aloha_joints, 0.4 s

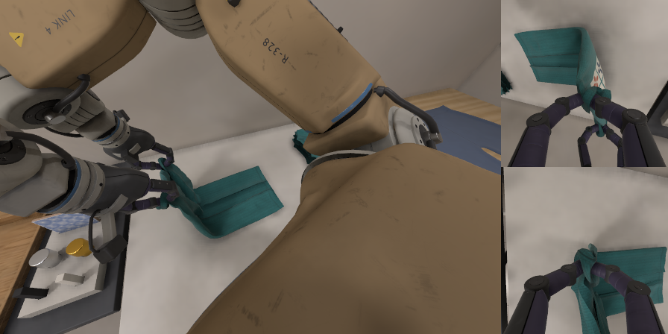R joints 130 -8 -132 82 -70 36 -69, 444 -167 153, 9 -31 -94, -55 -81 21, 2, tips 0 -6 145, 0 13 143. L joints 120 -4 -88 101 -61 12 83, 308 -102 202, 11 -42 -90, 54 79 -31, 1, tips 0 9 146, 0 -8 146. Torso joints 432. Base. Head -54 49. Camera 73 -64 498, 38 -53 -76, -81 -58 0
[2.096, -0.072, -1.543, 1.770, -1.069, 0.201, 1.457, 0.00, 0.000, 0.009, 0.146, 0.000, -0.008, 0.146, 2.268, -0.145, -2.297, 1.426, -1.223, 0.624, -1.208, 0.01, 0.000, -0.006, 0.145, 0.000, 0.013, 0.143, 0.432, 0.000, 0.000, 0.000, -0.949, 0.862]

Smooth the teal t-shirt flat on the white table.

[2.054, -0.046, -1.611, 1.823, -1.071, 0.119, 1.419, 0.00, 0.000, -0.002, 0.140, 0.000, 0.009, 0.138, 2.202, -0.179, -2.303, 1.374, -1.186, 0.561, -1.168, 0.00, 0.000, 0.017, 0.130, 0.000, -0.016, 0.128, 0.433, 0.000, 0.000, 0.000, -0.948, 0.862]
